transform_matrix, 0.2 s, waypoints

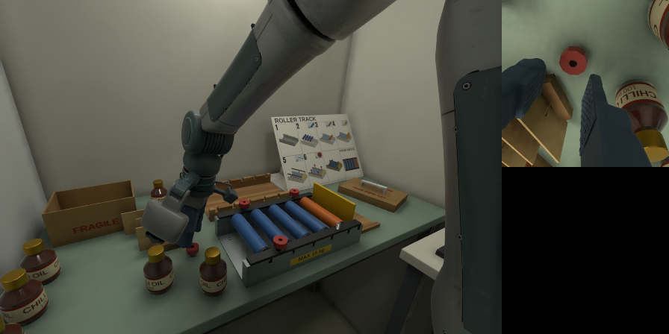R 483 136 52, 15 19 -97, -80 60 -1, 39. Base. Camera 60 212 377, 82 -46 -34, -48 -88 3
matrix: -0.576 -0.803 0.151 0.483 -0.779 0.596 0.195 0.136 -0.246 -0.005 -0.969 0.052; gripper: 0.039
base: 0.000 0.000 0.000

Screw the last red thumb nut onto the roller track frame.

matrix: -0.584 -0.798 0.150 0.483 -0.774 0.603 0.194 0.135 -0.245 -0.003 -0.970 0.028
